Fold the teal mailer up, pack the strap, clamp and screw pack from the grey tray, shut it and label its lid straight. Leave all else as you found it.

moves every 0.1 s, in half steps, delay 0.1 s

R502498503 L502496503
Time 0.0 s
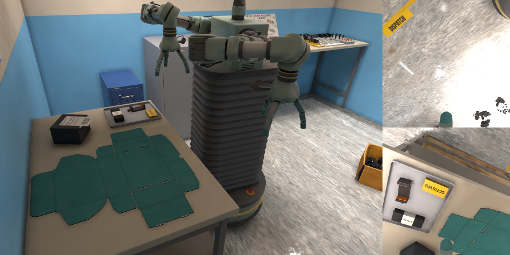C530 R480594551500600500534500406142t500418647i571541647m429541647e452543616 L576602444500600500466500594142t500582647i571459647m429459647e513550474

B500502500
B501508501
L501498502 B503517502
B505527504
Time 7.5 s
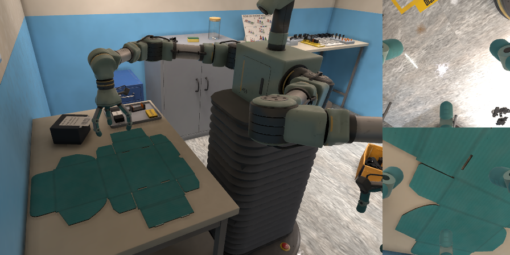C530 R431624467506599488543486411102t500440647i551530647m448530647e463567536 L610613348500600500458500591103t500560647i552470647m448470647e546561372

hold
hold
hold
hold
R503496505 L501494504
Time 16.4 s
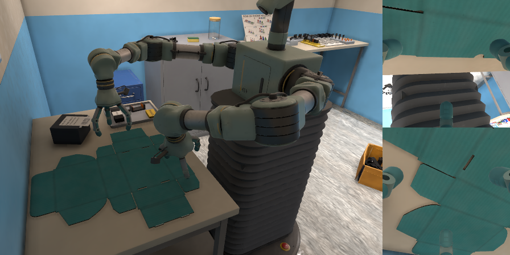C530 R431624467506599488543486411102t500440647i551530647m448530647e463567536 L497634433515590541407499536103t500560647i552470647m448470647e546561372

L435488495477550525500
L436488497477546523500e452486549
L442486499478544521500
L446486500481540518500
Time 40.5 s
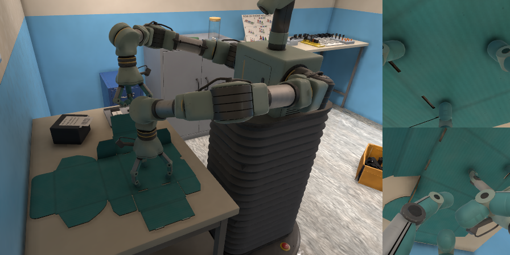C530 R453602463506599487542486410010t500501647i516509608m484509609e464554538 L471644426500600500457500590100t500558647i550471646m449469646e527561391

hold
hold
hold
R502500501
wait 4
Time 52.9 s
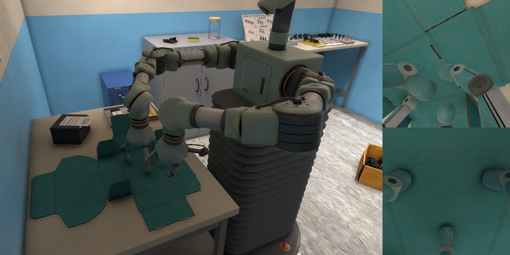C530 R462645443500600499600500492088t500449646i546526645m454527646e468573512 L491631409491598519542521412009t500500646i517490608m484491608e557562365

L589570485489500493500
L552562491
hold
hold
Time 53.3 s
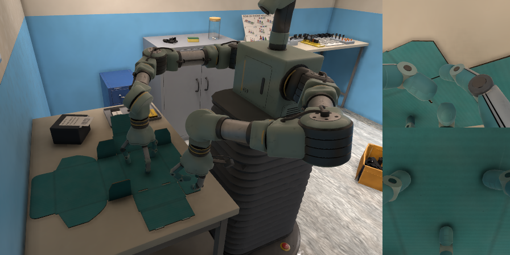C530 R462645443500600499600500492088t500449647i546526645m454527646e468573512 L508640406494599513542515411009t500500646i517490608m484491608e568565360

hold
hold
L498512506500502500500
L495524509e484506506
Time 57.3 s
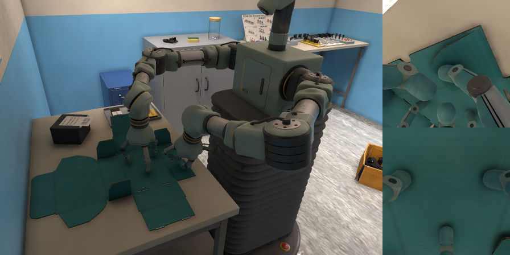C530 R462645443500600499600500492089t500449647i546526645m454527646e468573512 L498642437482593531538536415010t500498646i517490608m484491608e553572366

L561484498501502525500
Lt500502501
Lt500501500
hold
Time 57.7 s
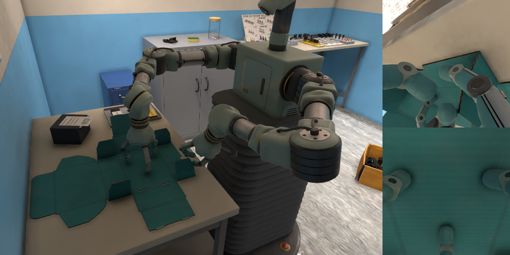C530 R462645443500600499600500492089t500448647i546525645m454527646e468574512 L509639437467589532531542415009t500500647i517490608m484491608e565574360

L499498502
hold
L510498494501500504500
L529498479500502515500
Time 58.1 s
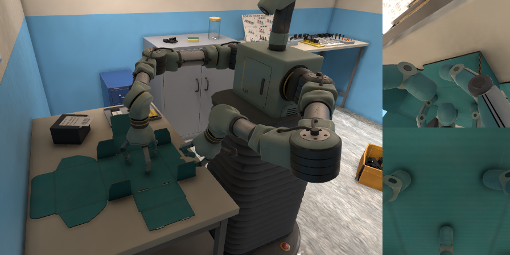C530 R462645443500600499600500492089t500448647i546526645m454527646e468573512 L509639437467589532531542415009t500500647i517490608m484491608e565574360

L532498465501502519500e580508474
L513498466
L484490473501500502500
L464474480505500489500
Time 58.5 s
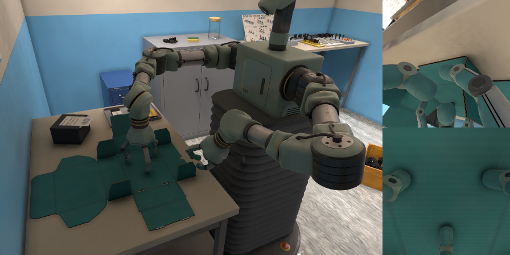C530 R462645443500600499600500492089t500448647i546525645m454527646e468573512 L512639432460586533526545415009t500500647i517490608m484491608e575575357

L453456481510500478500
L448446478514500471500
L437446473514500471500
L426454468514500473500
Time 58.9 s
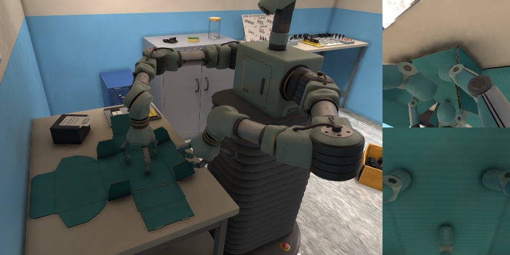C530 R462645442500600499600500492089t500448647i545525645m453526646e468573512 L506633428471588538532546417010t500499646i517490608m484491608e573571358

L418464466510500480500
L414480464t500502501
L418496466t500503502
L426512468t500504502
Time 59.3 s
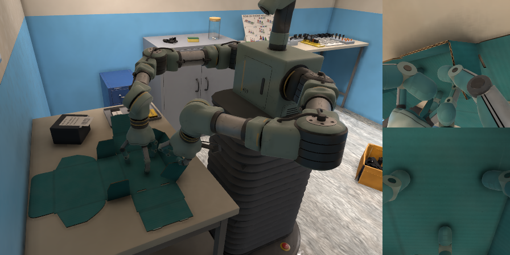C530 R462645442500600499600500492089t500448647i545525645m453525646e468573512 L494627423480588542537547420011t500498645i517490608m484491608e565567361

L441518474500500500500e462508517
L461518483t500505503
L494508498t500506503
L535494518t500507503
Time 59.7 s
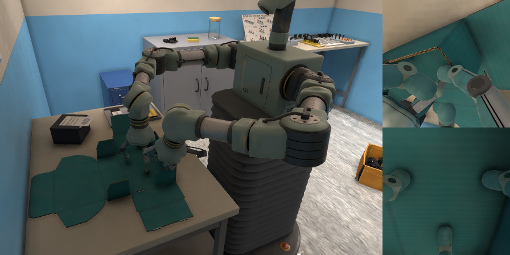C530 R462645442500600499600500492089t500448647i545525645m453525646e468573512 L484629419480588543537547420011t500498646i517490608m484491608e559568363

L566486532
L580486540499500502500
L582490541499500502500t500507504
L579490538497500503500t500506503
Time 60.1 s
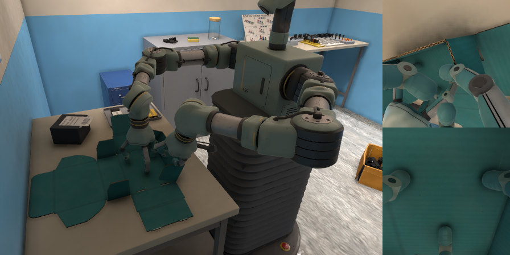C530 R462645442500600499600500492089t500448647i545525645m453525646e468573512 L492627422480588542537547420009t500500646i517490608m484491608e564566361

L569476521496500501500
L548450484492500498500t500497499
L526436443489500495500t500495498
L507442406486500492500e536452497
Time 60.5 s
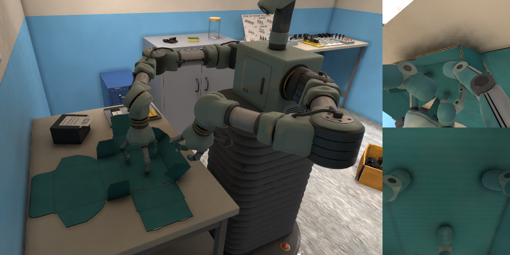C530 R462645442500600499600500492089t500448647i545525645m453526646e468573512 L504624426478589540536546419012t500505649i517490608m484491608e571564359

L495462389484500490500
L485486380484500490500
L479504378484500490500
L475518377484500490500
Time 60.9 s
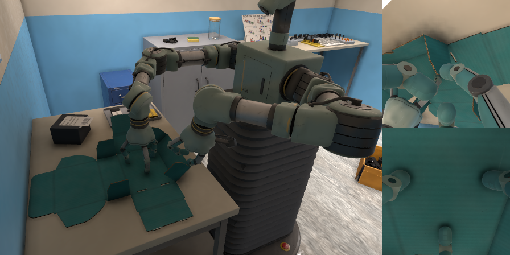C530 R462645442500600499600500492089t500448647i545525645m453526646e468573512 L504616406483593532538536415009t500500647i517490608m484491608e577558358

L472530383482500491500
L466544387482500491500
L464562401482500491500
L464584418482498491500
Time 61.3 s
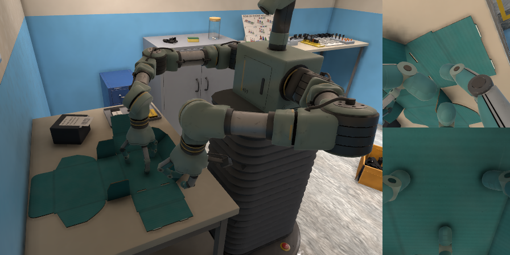C530 R462645442500600499600500492089t500448647i545525645m453526646e468573512 L499622387488596524540526412009t500500647i517490608m484491608e575558359

L469596440484500491500
L477602463484500491500
L487584480487500494500
L493554494
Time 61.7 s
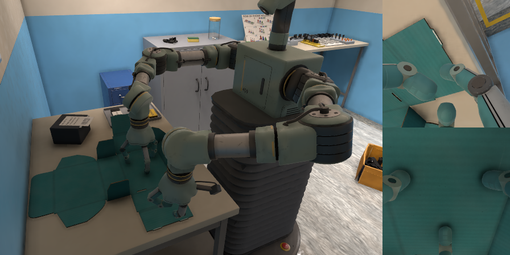C530 R462645442500600499600500492089t500448647i545525645m453526646e468573512 L494637376494599515541517410009t500500647i517490608m484491608e567563360

hold
hold
hold
hold
hold
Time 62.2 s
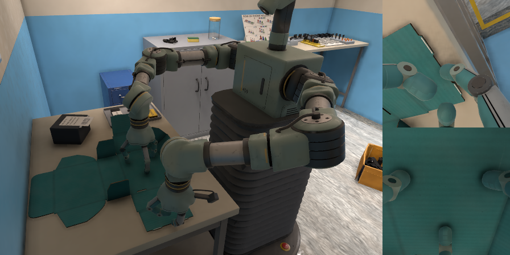C530 R462645442500600499600500492089t500448647i545525645m453526646e468573512 L494642376494599513541514410009t500500647i517490608m484491608e565566361

hold
hold
L499496502
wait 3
L491510504
L484522506499502498500
L482522514
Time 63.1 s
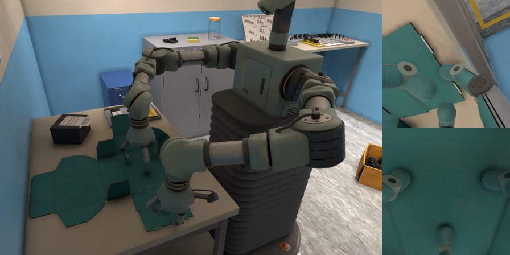C530 R462645442500600499600500492089t500448647i545525645m453526646e468573512 L493643376494599513541514410009t500500647i517490608m484491608e565566361

L485512519
L491494516
L494484513
L495474511
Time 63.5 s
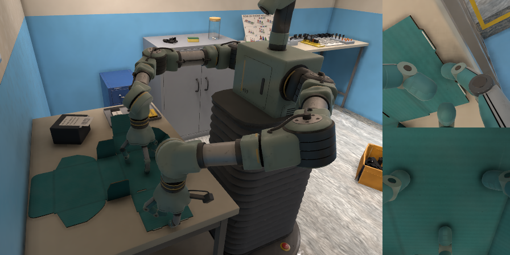C530 R462645442500600499600500492089t500448647i545525645m453525646e468573512 L491644377495599512541513410011t500502648i517490608m484491608e562567362

L495464511t500496498
L494454515t500495497
L490450522t500493496
L486446529e487468511
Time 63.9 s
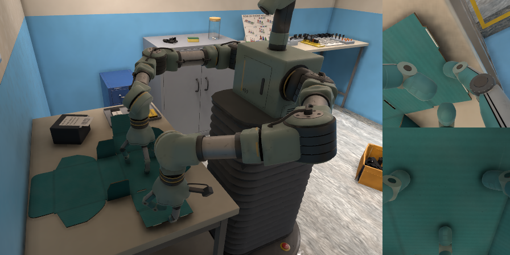C530 R462645442500600499600500492089t500448647i545525645m453526646e468573512 L491640378495599512541513410012t500505649i517490608m484491608e561565363

L483446539t500491495e482468514
L479450548t500490494e477470517
L481458549502502501500t500492496e475478516
L494476515503500503500t500501501
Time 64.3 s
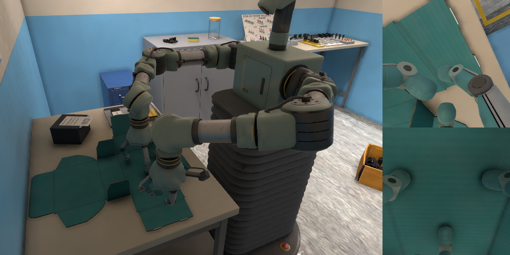C530 R462645442500600499600500492089t500448647i545525645m453526646e468573512 L489632383495599512541513410010t500498645i517490608m484491608e559559364

L511494476507500504500t500503502
L525508447509500505500t500503502
L530520436511500505500
L525552445517500507500
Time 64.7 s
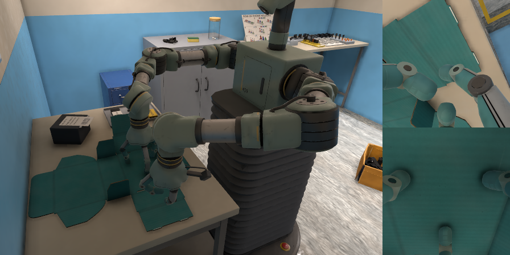C530 R462645442500600499600500492089t500448647i545526645m453526646e468573512 L490630381493599516540517410009t500499646i517490608m484491608e561559363

L520584458520500510500
L510588478522500510500
L502566499520500510500
L490532522515500506500
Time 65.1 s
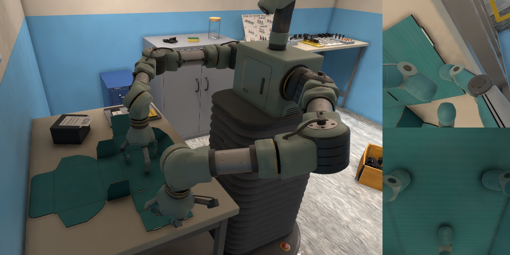C530 R462645442500600499600500492089t500448647i545525645m453526646e468573512 L492642375489596526539529413009t500500647i517490608m484491608e567568360

L483504539
L479460546
L478422552
L477406556t500493497
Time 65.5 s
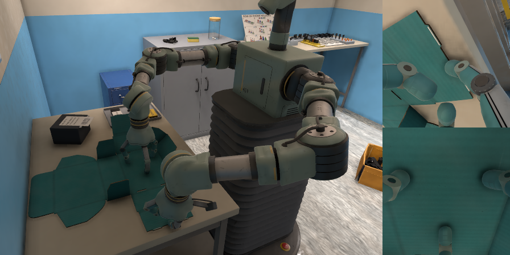C530 R462645442500600499600500492089t500447647i545525645m454525646e467573512 L491642378487594531539533414016t500510651i517490608m484491608e567571360

L476408558t500485493
L476422560t500482492
L476432560t500481491
L475444562t500487493
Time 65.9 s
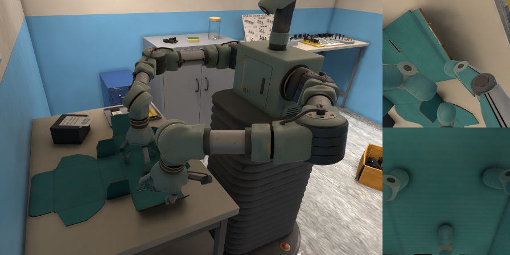C530 R462645443500600499600500492089t500446647i547525645m455525646e467573512 L487628386487594531538533414010t500501647i517490608m484491608e565564361

L476446558t500500499
L475452562t500504502
L471456569t500505503e460468526
L462462589e449470534
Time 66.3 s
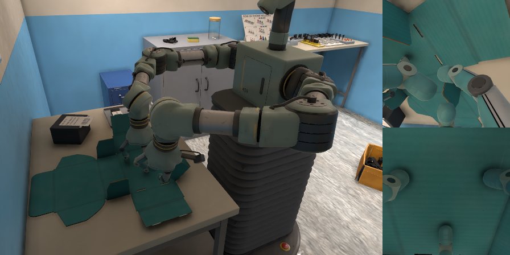C530 R462645443500600499600500492089t500447647i547525645m455525646e468573512 L483619396487594531538534414010t500498645i517490608m484491608e560560364

L453470607e432478544
L448488616
L452504609
L464514581
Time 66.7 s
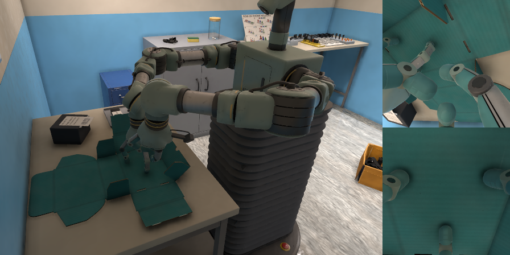C530 R462645443500600499600500492089t500447647i547525645m455525646e468573512 L476615413487594531538534414009t500500646i517490608m484491608e551555370

L478508552498500499500
L493476517490500497500
L505442491481500493500
L515416469472500488500
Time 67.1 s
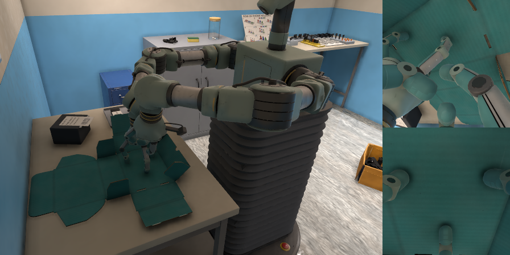C530 R462645443500600499600500492089t500447647i547525645m455525646e468573512 L472617421488595530539532414009t500500646i517490608m484491608e544556375

L519412460469500485500
L517434467474498489500
L510462480
hold
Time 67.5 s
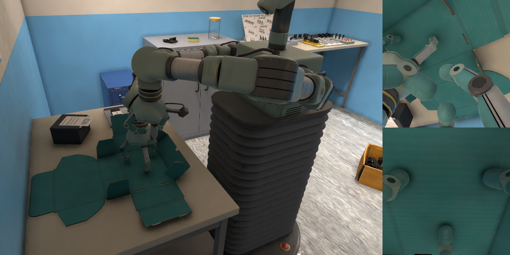C530 R462645443500600499600500492089t500447647i547525645m455525646e468573512 L475603415494599514541515410009t500500646i517490608m484491608e544543380

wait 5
L499500502
hold
hold
Lt500506501i493504503m507504503
Lt500513503i495503503
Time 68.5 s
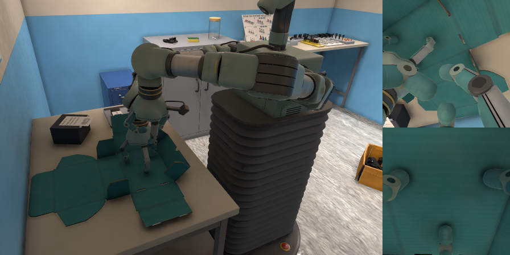C530 R462645443500600499600500492089t500447647i547525645m455525646e468573512 L475602414494599512541513410009t500500647i516491608m484491608e544541381

Lt500513503i505497507m506503503
Lt500513502i508495508m502501505
Lt500513501i510494508m500500505
Lt500513501i511494507m499499506
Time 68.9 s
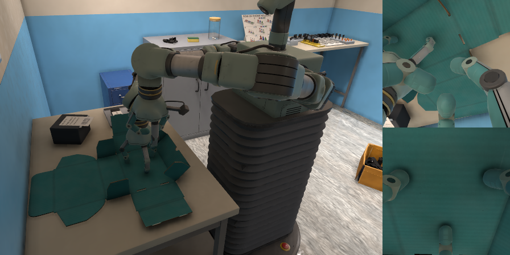C530 R462645443500600499600500492089t500447647i547525645m455525646e468573512 L475602414494599512541513410017t500516650i519489617m490494614e544541381

Lt500513500i512493507m499499506
Lt500513500i512493506m499499506
Lt500513499i511494505m498499506
Lt500511499i509495504m498499506
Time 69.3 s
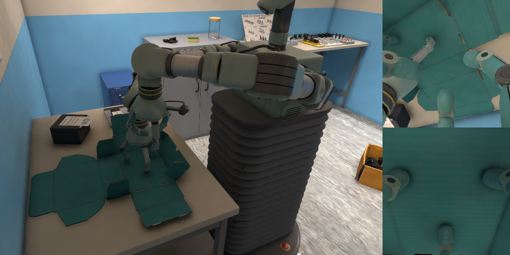C530 R462645443500600499600500492089t500447647i547525645m455525646e468573512 L475602414494599512541513410039t500533650i532481625m488493621e544541381

Lt500506498i507496504m497499506
Lt500502498i506497504m497498506
Lt500499498i505497504m497498505
Lt500497498i505497504m497498505
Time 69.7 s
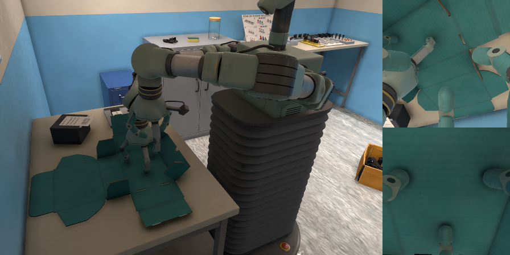C530 R462645443500600499600500492089t500447647i547525645m455525646e468573512 L475602414494599512541513410054t500541648i541476630m485492629e544541381

L482504489495506503500t500496498i505497503m497498505
L450514470485516510500t500496498i505497503m497498505
L418526451476524518500t500495498i505497503m496498505
L400534442471530523500t500494497i505497503m496498505
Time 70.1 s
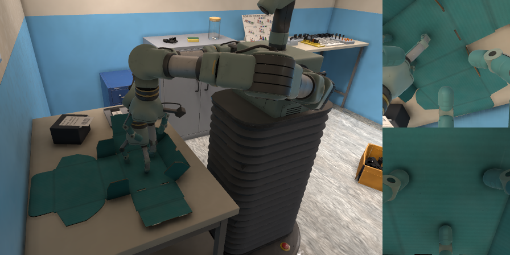C530 R462645443500600499600500492089t500447647i547525645m455525646e468573512 L471604411492599509536511408058t500536645i547473635m481489635e542541382

L399546444469530525500t500495498i505497503m496498505
L408562448467530524500t500498500i505497502m496498504
L429586462470528521500t500501502i505497502m496497504
L453612475477522517500t500503502i506497502m495497504
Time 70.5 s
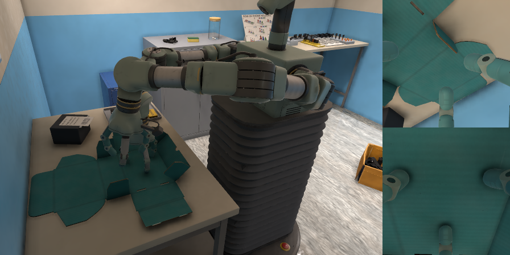C530 R462645443500600499600500492089t500447647i547525645m455525646e468573512 L454612402480598494520498402064t500531644i554469638m476486641e535546387

L474622489484514512500t500504502i506497501m495497504
L489618495t500504502i506497501m495497504
L498590499i506496501
L500552500i505496501
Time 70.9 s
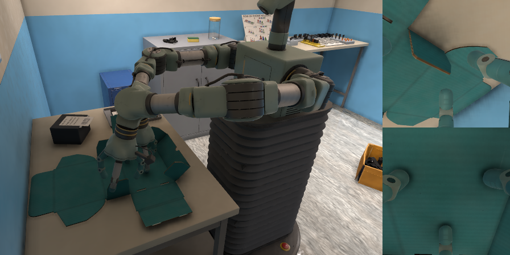C530 R462645443500600499600500492089t500447647i547525645m455525646e468573512 L449631399473595487512490401078t500535647i561465640m470482646e531557386

Li505496500
Li506497500
Li506497500
Li506497500
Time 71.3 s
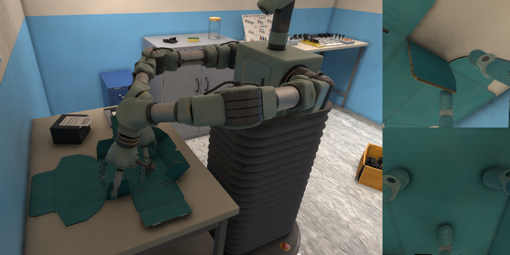C530 R462645443500600499600500492089t500447647i547525645m455525646e468573512 L449635399472595487512490401084t500536647i567461640m469482647e531561386

L504492501i506497499
L513456497i506497499
L528416489502500499500i506497499
L563400465514492495500i506497498
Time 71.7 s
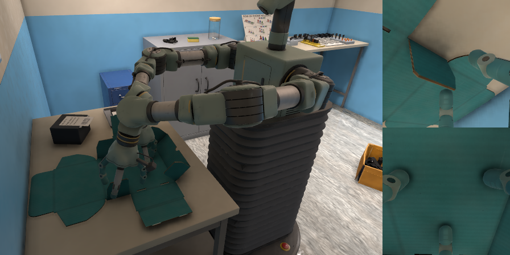C530 R462645443500600499600500492089t500447647i547525645m455525646e468573512 L450632399472595487512490401090t500536647i576456640m469482647e531560386

L600414438526484488500i506496498e584450434
L629454414536476481500i506496498
L641490406541472478500i505497498
L643528406544472477500i506497497
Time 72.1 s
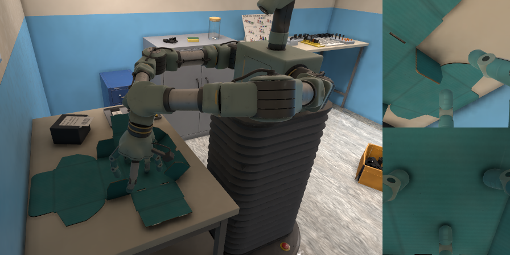C530 R462645443500600499600500492089t500447647i547525645m455525646e468573512 L466620389479598498520503402097t500536647i584452637m469482647e544551376

L637554413543472478500i506497496
L615582434536478483500i506496496
L588596457526484486500i505497496
L552578483515490492500
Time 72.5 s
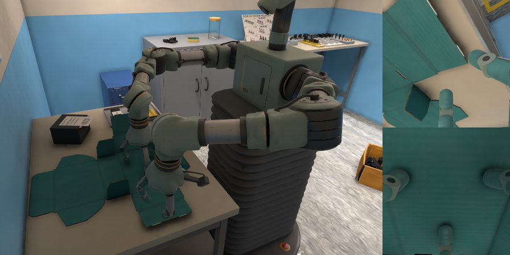C530 R462645443500600499600500492089t500447647i547525645m455525646e468573512 L488629376489598519536521409102t500536647i591447633m469482647e562558363

hold
L506512502
hold
hold
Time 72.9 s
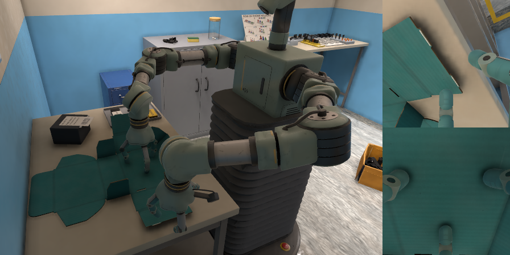C530 R462645443500600499600500492089t500447647i547525645m455525646e468573512 L492637375490597523540525411103t500536647i593446631m469482647e567564360

Lt500479502i465520512m513508478
Lt500468500i435538498m515509462
Lt500470499i431540473m512507466
Lt500482498i458524467m501501482
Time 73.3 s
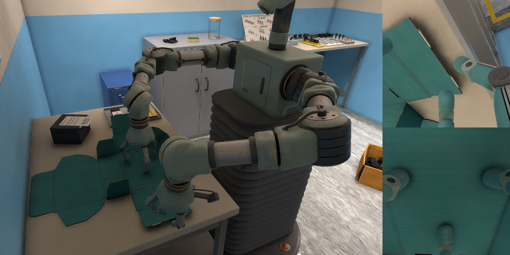C530 R462645443500600499600500492089t500447647i547525645m455525646e468573512 L493637375491597522540524411039t500512649i545474639m484491619e567564360

Lt500496500i484509478m499499494
Lt500494497i496502493
Lt500498499i498501497
hold
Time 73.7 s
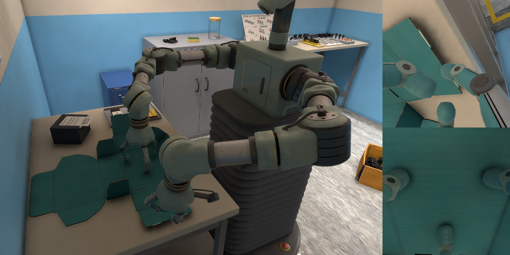C530 R462645443500600499600500492089t500447647i547525645m455525646e468573512 L493637375491597522540524411011t500502647i517490610m484491608e567564360

hold
L500522500507502504500
L498544499512502507500
L498554501516500509500
L497544505512500508500
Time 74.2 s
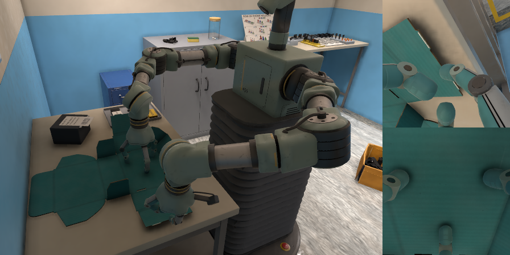C530 R462645443500600499600500492089t500447647i547525645m455525646e468573512 L493639375489596525539527412009t500500647i516491608m484490608e567567360

L494524513509500505500
L493508519
L493492519
L493480517
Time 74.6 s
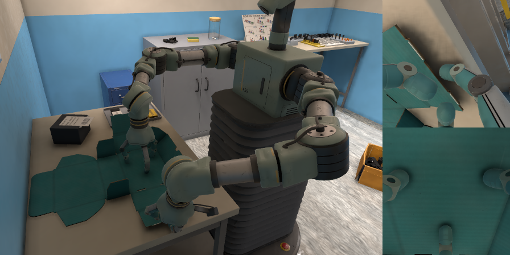C530 R462645443500600499600500492089t500447647i547525645m455525646e468573512 L492645376486594531538534414009t500500647i516491608m484490608e568572359

L493470519
L489460524
L485450531
L484444535
